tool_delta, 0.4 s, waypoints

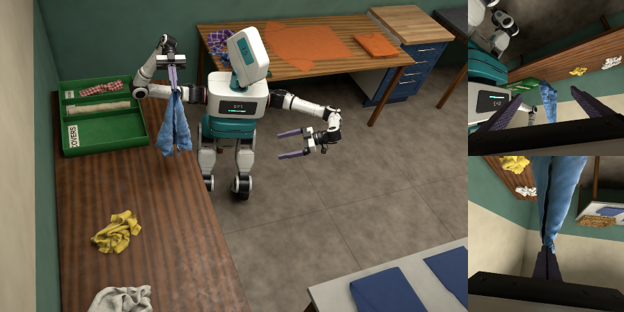R -131 1024 1270, 21 26 -94, 98 0 21, 1. L 391 1286 1232, -88 47 4, -5 0 -100, 128. Base. Camera 1606, 9 74 66, 99 -12 0

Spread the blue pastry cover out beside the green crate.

R500500500500500500499 L500500500500500500500 B494500598
